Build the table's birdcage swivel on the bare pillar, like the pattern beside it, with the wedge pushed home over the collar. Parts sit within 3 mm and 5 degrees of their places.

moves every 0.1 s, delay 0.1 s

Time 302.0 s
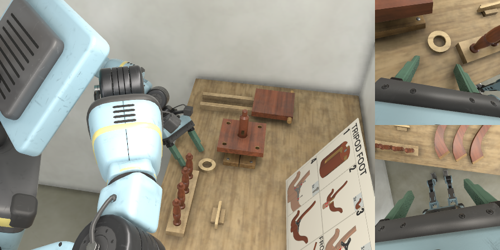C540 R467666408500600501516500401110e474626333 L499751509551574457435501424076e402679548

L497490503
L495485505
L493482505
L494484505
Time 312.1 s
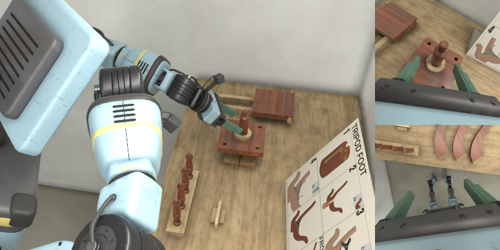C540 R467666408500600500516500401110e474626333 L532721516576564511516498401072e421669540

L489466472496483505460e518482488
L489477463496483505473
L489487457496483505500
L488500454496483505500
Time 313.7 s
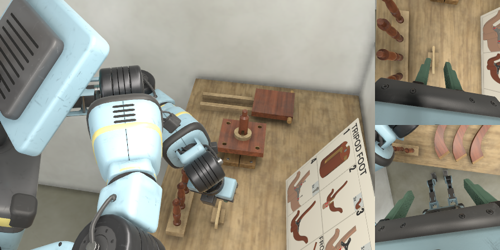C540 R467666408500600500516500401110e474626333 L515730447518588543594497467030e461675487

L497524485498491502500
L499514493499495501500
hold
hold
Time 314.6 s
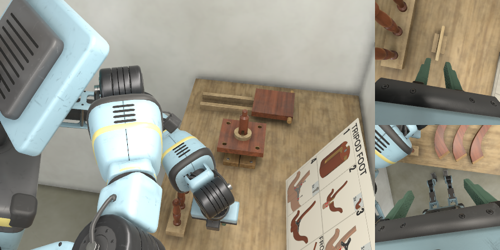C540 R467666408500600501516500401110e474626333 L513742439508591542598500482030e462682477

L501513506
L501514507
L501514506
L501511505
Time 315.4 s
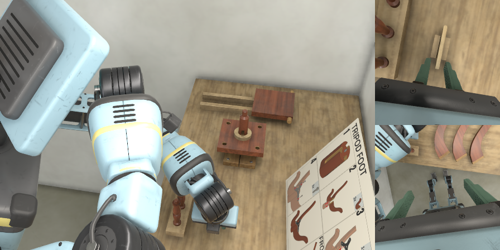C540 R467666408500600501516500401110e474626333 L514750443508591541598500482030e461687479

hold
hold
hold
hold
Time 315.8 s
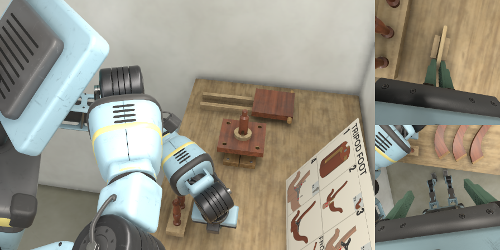C540 R467666408500600501516500401110e474626333 L514750443508591541598500482007e461687479

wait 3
L500496500
L500491501
L501484503e502488505
L503479507
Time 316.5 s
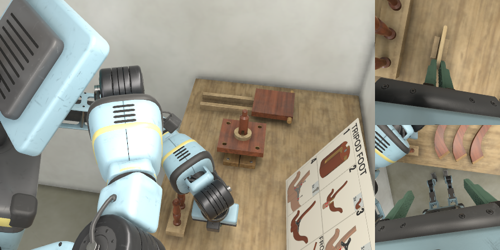C540 R467666408500600501516500401110e474626333 L514748443508591541598500482007e461686479

L509475518
L513474530
L516476537
L518480541
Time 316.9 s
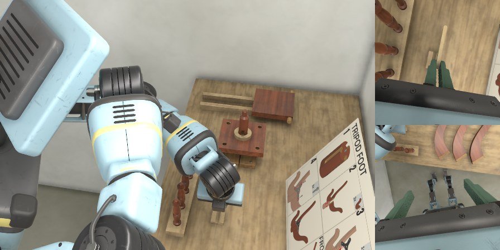C540 R467666408500600501516500401110e474626333 L518737453508591541598500482007e461680485

L519484543501501500500
L519486544e496488517
L518488544e496489516
L517491543e496492514
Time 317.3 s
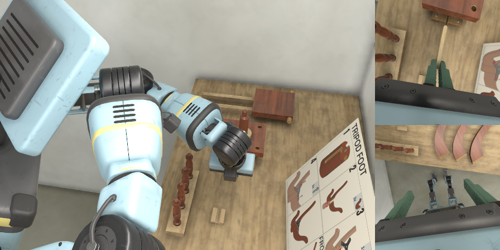C540 R467666408500600501516500401110e474626333 L526730472508591541598500481007e460675493

L513495536
L509496525
L504498512
L501499504
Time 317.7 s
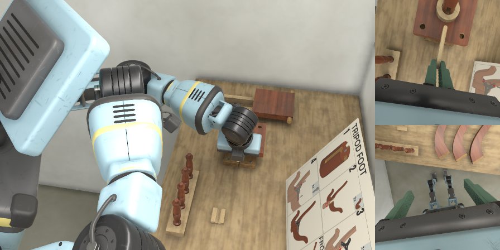C540 R467666408500600501516500401110e474626333 L531728485508591541598500481007e458673498

hold
hold
L501501504
L502502509
L502503513500499500500
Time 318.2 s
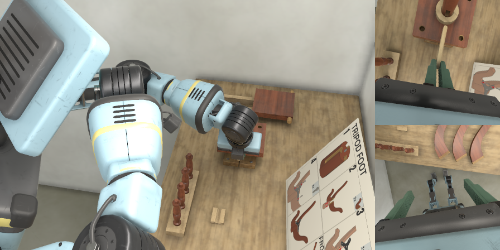C540 R467666408500600501516500401110e474626333 L531727486508591541598500481007e458673499

L502503515
L502502513
L502501510
L502500508
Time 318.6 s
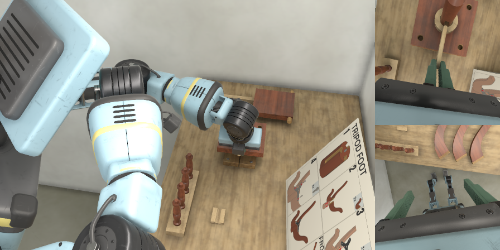C540 R467666408500600500516500401110e474626333 L532729492508591541598500482007e457673500

L502500506
L501500503
L500500501
hold
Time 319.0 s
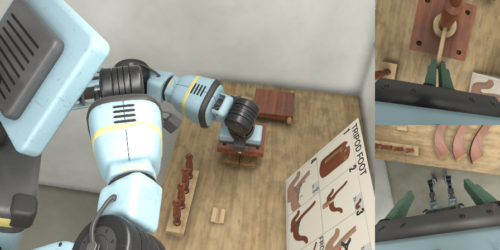C540 R467666408500600500516500401110e474626333 L533729495508591541598500482007e457673501

hold
L501500506
L502501513
L504501520
L505501523
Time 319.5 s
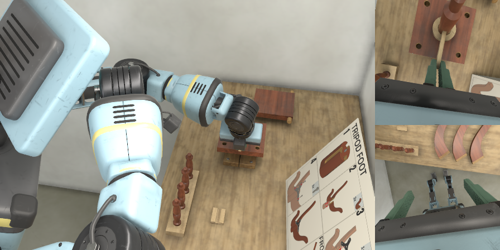C540 R467666408500600501516500401110e474626333 L533729498508591542598500482007e456673502

L504501521
L503501516
L502500511
L502501507
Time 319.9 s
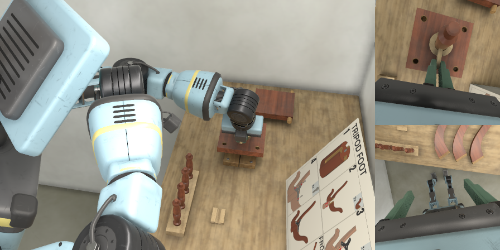C540 R467666408500600501516500401110e474626333 L535729506508591541598500482007e456674503

L501501504
hold
hold
L500501501500500500521
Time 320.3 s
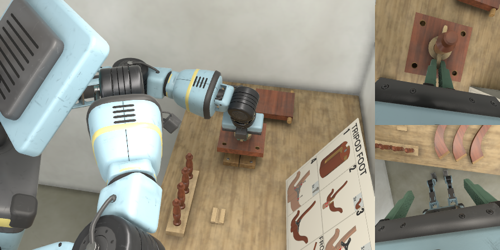C540 R467666408500600501516500401110e474626333 L535729508508591542598500482007e456674503

hold
L500500500
hold
hold
hold
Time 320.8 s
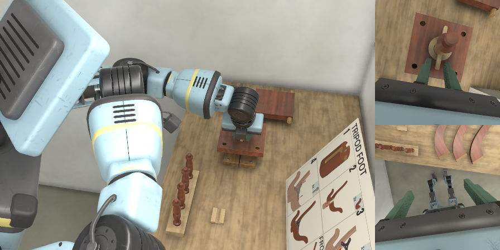C540 R467666408500600500516500401110e474626333 L535729508508591542598500482028e456674503

L500494497e501493499
L498488494
L493481489498503501500
L487479485495506503500
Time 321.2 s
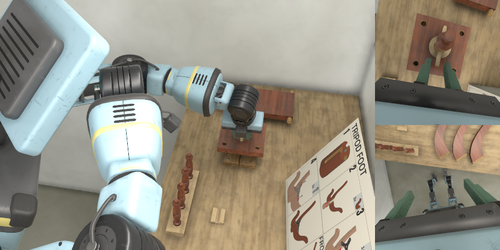C540 R467666408500600501516500401110e474626333 L535727507508591542598499482028e456672504

L477481483492510504500
L468487481490512505519
L462491482489513506500
L460495482489514506500e478499530
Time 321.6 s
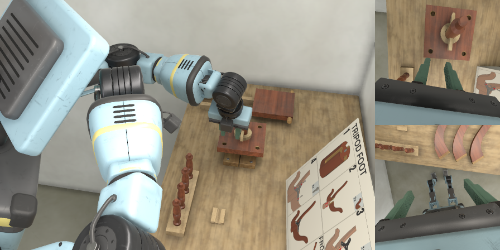C540 R467666408500600501516500401110e474626333 L523718499508595529594502466039e450669514

L459499482489514506500e479500527
L459502482489514506500e479504524
L459507483489514506500e479508522
L462511485489513506500e480509519
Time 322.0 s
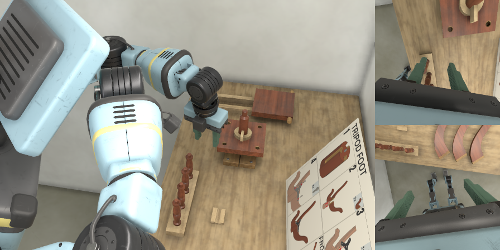C540 R467667408500600501516500401110e474627333 L508718492506599514586502449047e440669526

L472514489491510505500
L484512493494507503500
L492509496497504502500
hold
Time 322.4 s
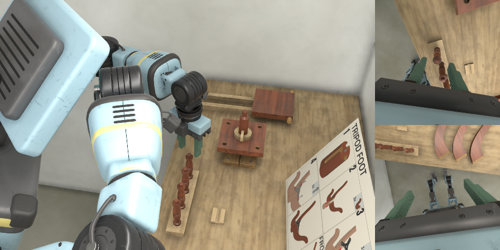C540 R467666408500600501516500401110e474627333 L495723487501600500576500435047e434673532

hold
hold
L500504500
L501510500
L501519500
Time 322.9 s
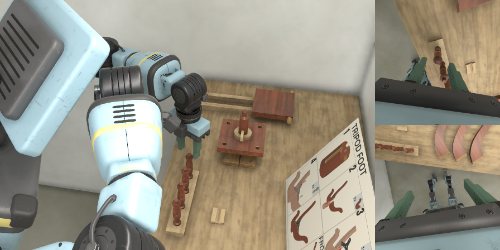C540 R467666408500600501516500401110e474626333 L495725486500600500576500435047e433674532

L501525500
L500528500
L500526500
L499519500
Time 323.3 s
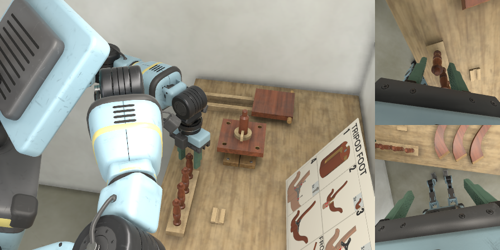C540 R467666408500600500516500401110e474627333 L496735486500600500576500435047e433678532

L500512500
L500506500
hold
hold
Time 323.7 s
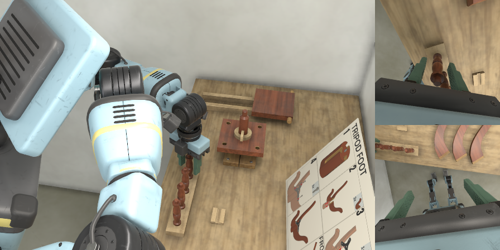C540 R467666408500600501516500401110e474627333 L496740486500600500576500435047e433681531

L500500500500500501460
L500500500500500501460
L500500500500500500460
L500499500500500500467
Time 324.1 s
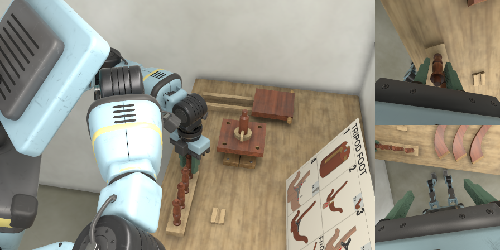C540 R467666408500600500516500401110e474627333 L495740486499600500576501435025e433681531

hold
hold
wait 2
L500497500
L500493500
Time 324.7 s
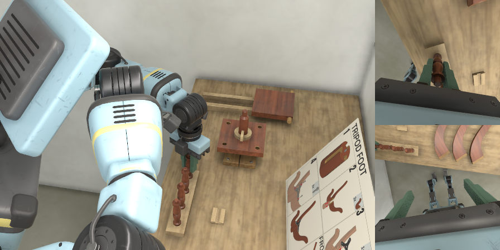C540 R467666408500600501516500401110e474627333 L495740487499600500576501435021e433681531

L500485500e501489501
L500478500
L500469500
L500464500
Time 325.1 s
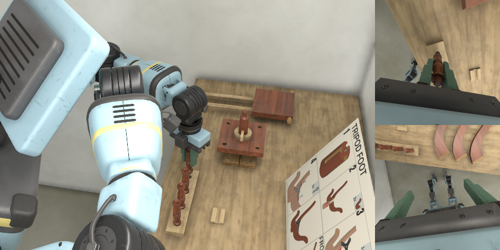C540 R467666408500600501516500401110e474626333 L495732486499600500576500435021e433677532

L500468500
L500478500
L500489500
hold
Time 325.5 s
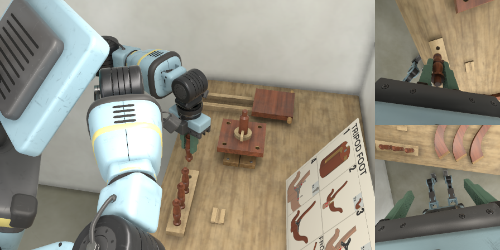C540 R467666408500600500516500401110e474626333 L495721486499600500576500435021e434672532

hold
hold
B500503497
B500507491
B501512484
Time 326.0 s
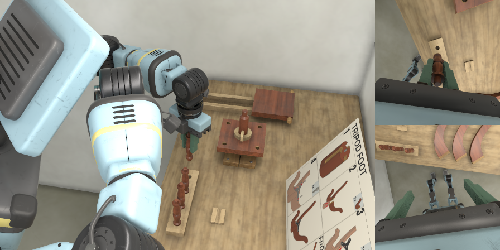C540 R467666408500600501516501401110e473626333 L496720486499600500575501434021e434672532

B501516477
B501521471
B502525466
B503528462
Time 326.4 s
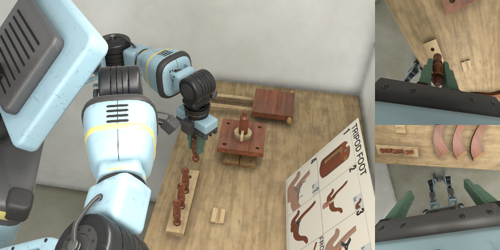C540 R466666409500600501508501400110e468626334 L501720485499600500570501429021e442672534

B503531458
B503534454
B503535452
B503536450
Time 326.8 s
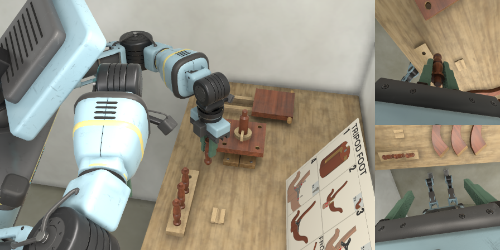C540 R466666411500600501495501400110e458626336 L510720482499600500560501420021e457672539

B503537449
B503537449
B503536451
B503534453
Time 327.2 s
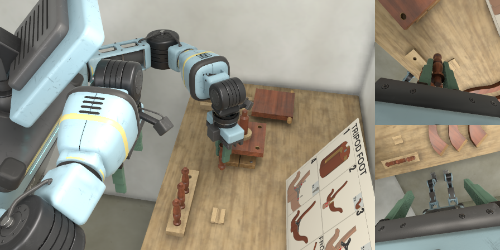C540 R465666413501600500480500402110e446626340 L520720476499600500547501412021e476672541

B503532456
B503530459
B502527464
B501523469
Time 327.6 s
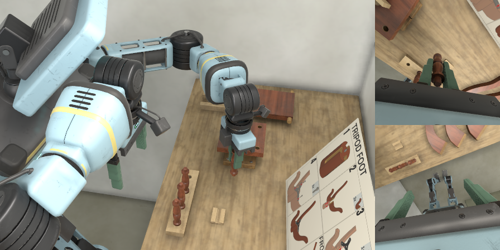C540 R465666415501600500468500405110e436626346 L527720471499600500537501407021e493672540

B501518474
B501514480
B501510487
B500505493
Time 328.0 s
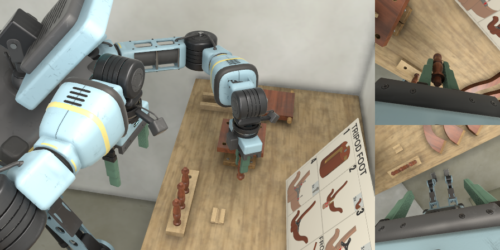C540 R465666417501600500460500408110e430626349 L531720467499600500528501404021e503672538

hold
hold
hold
hold
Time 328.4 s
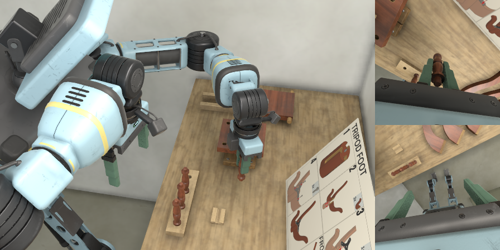C540 R465666416501600500460501409110e429626350 L531720466499600500528501404021e505672538

hold
hold
hold
L501489504500497500500
